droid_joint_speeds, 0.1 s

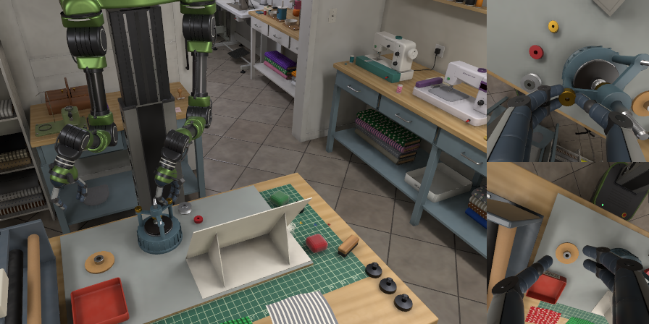R joints 21 3 121 -25 -92 -147, 451 -410 1085, -1 0 -100, -47 88 1, 45, tips 0 -32 145, 12 30 146, -12 30 146. L joints -33 10 98 19 -73 152, 479 -81 1002, -1 0 -100, 47 -88 -1, 16, tips 0 18 145, 12 -15 146, -12 -15 147. Torso joints 780. Base. Camera 1696 -335 1971, -76 35 -55, 42 91 0

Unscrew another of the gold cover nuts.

[0.00, 0.00, -0.01, 0.00, 0.00, 0.00, 0.64, 0.000, 0.000, 0.000, 0.000, 0.000, 0.000, 0.000, 0.000, 0.000, 0.02, 0.01, -0.01, 0.03, 0.00, 0.00, 0.99, 0.000, 0.044, 0.016, 0.000, -0.030, 0.010, 0.000, -0.039, 0.015, 0.000, 0.000, 0.000, 0.00]
